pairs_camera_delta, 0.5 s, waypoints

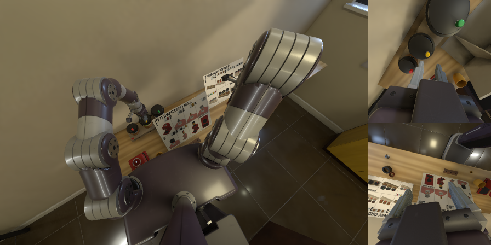R 249 -89 647, 0 45 89, -56 74 -38, 94. L -277 -30 830, 0 44 90, 88 43 -21, 30. Base. Camera 934, 0 -45 -89

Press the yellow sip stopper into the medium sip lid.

R: position x=+0 y=+0 z=+0 rotation rx=+0.1 ry=+0.1 rz=+0.0 | L: position x=+2 y=+6 z=-42 rotation rx=-0.5 ry=+0.1 rz=+0.0 | base forward=+0 left=+0 turn_left=+0.0
